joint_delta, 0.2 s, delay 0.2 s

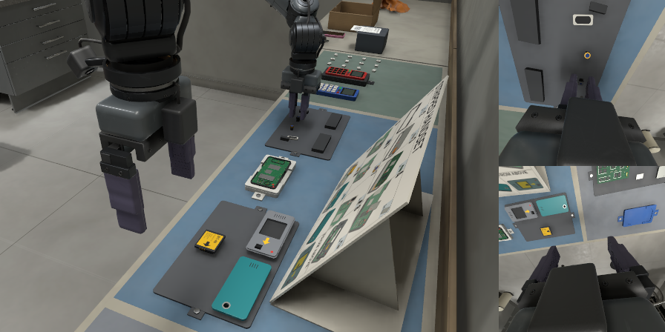R joints -64 124 12 121 -34 -12 138, 307 -385 258, 0 0 -100, 0 -100 0, 94. L joints -11 30 -16 85 -46 -55 -26, 285 310 33, 0 0 -100, -100 0 0, 20. Torso joints 731. Base. Camera 532 -689 540, -30 77 -56, 93 37 2

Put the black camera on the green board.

L504500490487517508489500 B500500500
